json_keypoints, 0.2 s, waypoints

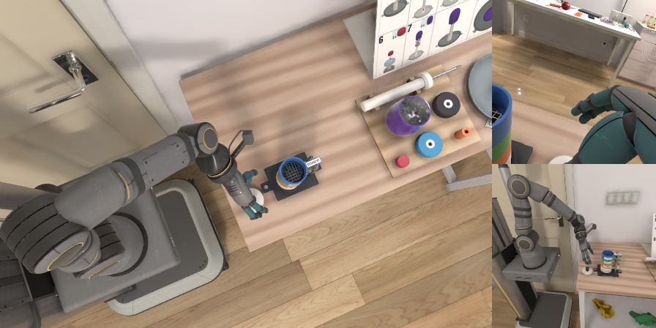R 412 -24 903, 47 -9 -88, -19 -98 0, 75, tips 13 -5 104, 18 83 106, 3 83 105. Base. Camera 349 -93 1819, 7 15 -99, 92 -39 0
{"arm": {"points": [356.4, -13.0, 1008.4, 421.3, 22.7, 902.7, 403.3, -70.7, 902.9], "thumb": [13.1, -4.7, 104.5], "index": [18.0, 83.0, 105.5], "middle": [3.2, 83.1, 105.3]}, "base": [0.0, 0.0, 0.000]}

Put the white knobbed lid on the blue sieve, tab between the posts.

{"arm": {"points": [338.9, -10.5, 974.5, 404.8, 19.6, 867.6, 377.1, -71.7, 867.4], "thumb": [13.2, -5.3, 104.4], "index": [17.9, 82.4, 105.4], "middle": [3.3, 82.6, 105.2]}, "base": [0.8, -0.2, 0.000]}
